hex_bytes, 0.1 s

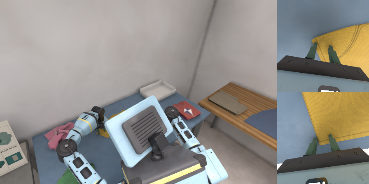R -27 897 535, 1 100 1, 80 -1 61, 38. L -266 896 731, 0 100 0, 80 0 60, 37. Base. Camera 911, 1 57 82, 100 -2 0

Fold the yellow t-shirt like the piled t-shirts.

80080B800800800800BB980780E7F2800800800B93800800800
